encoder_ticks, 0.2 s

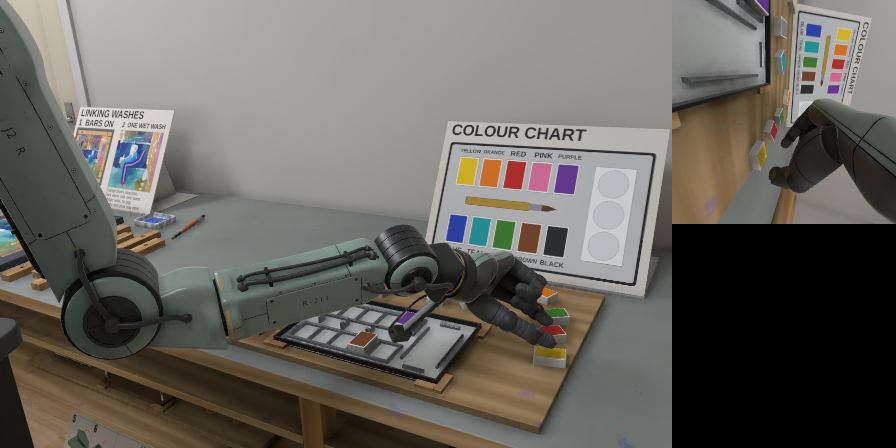R joints 61 7 86 19 -34 -87, 411 -551 886, -2 -80 -60, 100 -4 2, 22, tips 19 28 149, 20 85 150, 8 53 89, -13 48 80. Torso joints 738. Camera -428 -471 1348, 91 23 -33, 21 -97 -8
2736,2129,3032,2269,1667,1061,22,19,28,149,20,85,150,8,53,89,-13,48,80,738

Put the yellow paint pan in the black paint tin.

2725,2143,2992,2179,1708,1163,22,19,28,149,20,84,150,7,53,89,-13,48,80,738
